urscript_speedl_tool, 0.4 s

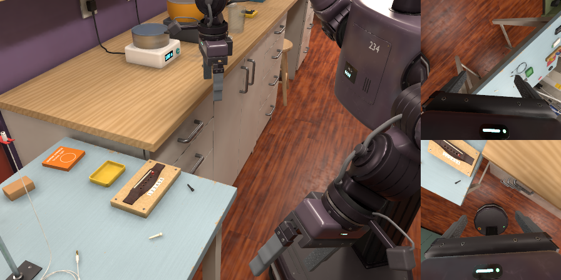R 6 391 789, 0 100 0, -20 0 98, 110. L 116 456 320, -49 87 -5, -80 -47 -38, 110. Camera 600, 0 58 81, 100 0 0

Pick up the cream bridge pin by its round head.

speedl(in_tool([0.000, 0.001, 0.000, 0.00, 0.00, 0.00]), a=5) # right
rq_move(0) # right
speedl(in_tool([-0.156, 0.041, 0.054, -0.48, -0.16, 1.11]), a=5) # left
rq_move(0) # left
